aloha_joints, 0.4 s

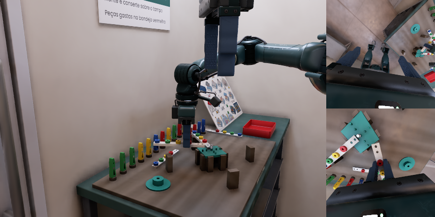R joints 102 64 -112 107 -88 78 -132, 433 -315 104, 0 1 -100, 11 99 1, 17. L joints 142 13 -118 87 -40 85 -121, 416 34 362, 0 0 -100, 0 -100 0, 110. Torso joints 454. Base. Camera 492 433 387, 2 -97 -23, -100 -1 -1
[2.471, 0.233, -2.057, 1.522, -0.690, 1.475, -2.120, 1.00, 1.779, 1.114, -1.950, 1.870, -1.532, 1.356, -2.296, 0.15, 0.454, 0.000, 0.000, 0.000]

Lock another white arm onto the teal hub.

[2.469, 0.233, -2.059, 1.526, -0.692, 1.471, -2.120, 1.00, 1.764, 1.182, -1.957, 1.933, -1.575, 1.352, -2.645, 0.00, 0.456, 0.000, 0.000, 0.000]
